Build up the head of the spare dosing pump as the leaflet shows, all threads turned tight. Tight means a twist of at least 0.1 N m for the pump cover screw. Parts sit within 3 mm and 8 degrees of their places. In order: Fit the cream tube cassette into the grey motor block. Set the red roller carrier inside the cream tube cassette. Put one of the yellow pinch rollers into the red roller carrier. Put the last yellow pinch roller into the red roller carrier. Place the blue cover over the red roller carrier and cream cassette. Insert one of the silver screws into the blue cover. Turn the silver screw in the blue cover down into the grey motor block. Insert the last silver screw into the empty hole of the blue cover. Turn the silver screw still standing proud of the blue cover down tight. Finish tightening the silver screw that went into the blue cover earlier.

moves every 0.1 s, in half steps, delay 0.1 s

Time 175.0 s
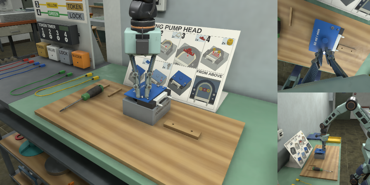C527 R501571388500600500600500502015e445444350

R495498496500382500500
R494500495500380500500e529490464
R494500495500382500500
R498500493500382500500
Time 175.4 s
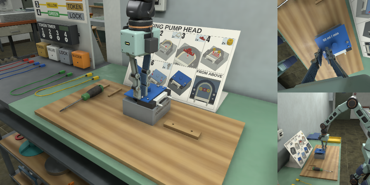C527 R500571387500600500563500577015e450442344

R499502492500382500500
R501504493500382500500
R501502496500400500485
R500502500500482500500
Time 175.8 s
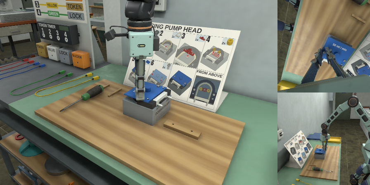C527 R499571385500600500479500598015e456441337

R499502504500572500500
R499502507500610500500
R501502508502618501500
R503502508502620501500
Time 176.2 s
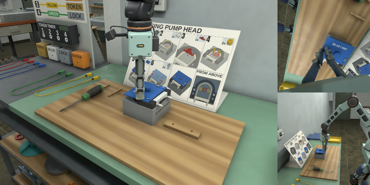C527 R499571386500600500507500600009e454441339

R505502507500620500500
R505502507500618500500
R506502505500618500500
R507502504500620500500
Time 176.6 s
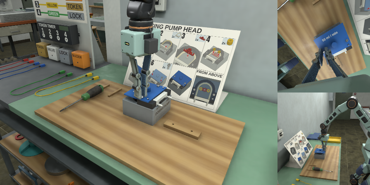C527 R500571387500600500582500557009e448443346

R507502501501600498510e486506519
R502500501501518498506
R494498500500432500500
R493498496498390499500
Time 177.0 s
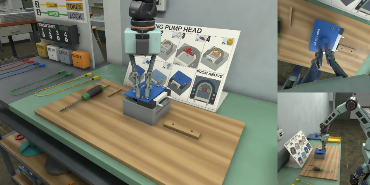C527 R501571388500600500600500502015e446444349

R494498495498382499500
R494500495500384500500
R495500496500384500500
R498500493500382500500
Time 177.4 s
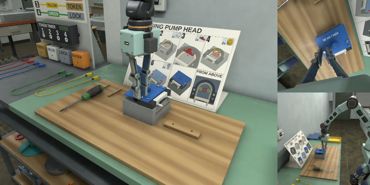C527 R500571387500600500565500576015e450442344

R498502493500384500500
R501504493500386500500
R501502493498392499500
R501502496498432499500
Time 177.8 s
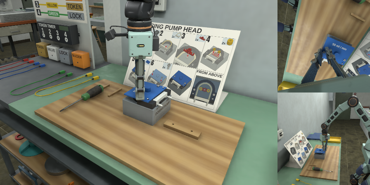C527 R499571386500600500483500599015e455441338

R500502497499476502500
hold
hold
R500502500500500500485
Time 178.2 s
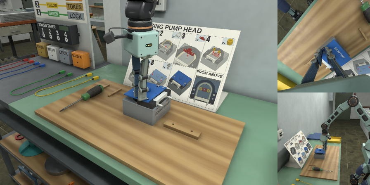C527 R499571385500600500454500589015e457441336

hold
hold
hold
hold
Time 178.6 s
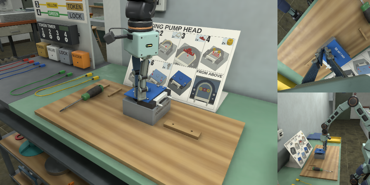C527 R499571385500600500454500589010e457441336

hold
R499502502500508500500
R499502504500544500500
R498502506500584500500
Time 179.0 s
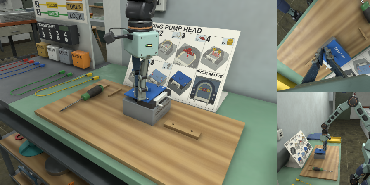C527 R499571385500600500456500590009e457441336

R499502507500602500500
R499502507501602498500
R502502507503606500500
R502502507502600501500
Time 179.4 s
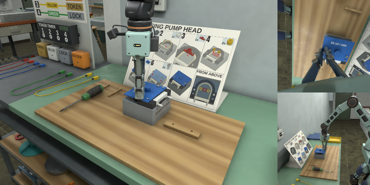C527 R499571386500600499522501597009e452441341

R502502504500562500500
R502502501500522500500
hold
hold
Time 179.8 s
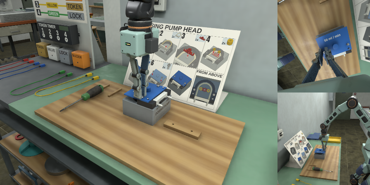C527 R500571387500600500565500576009e450442345

R500502500500500500510
R500502500500500500506
hold
R500502500500498500500
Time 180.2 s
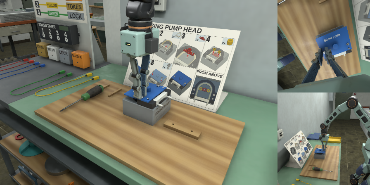C527 R500571387500600500565500576014e450442345

R500494500e504496490
R500478500
R506466502500490500500
R509466514500472500500
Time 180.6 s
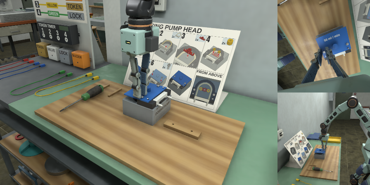C527 R500569387500600500565500576015e450441343

R517474523500456500500
R526480531500444500500
R530488539500434500500
R533496542498428499500
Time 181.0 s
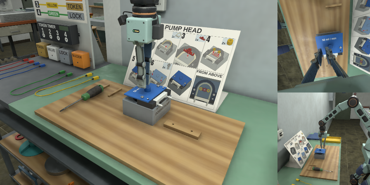C527 R503563392500600500539500592015e452441342

R534502546500426500500
R534506546500424500500
R529512536500438500500
R520520526501460498500
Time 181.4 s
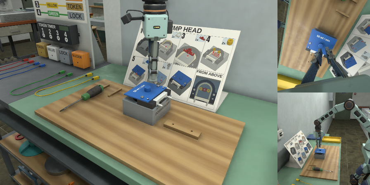C527 R510563401500600499485501599015e460448345

R509518514501482498500
R503508505501494498500
hold
hold
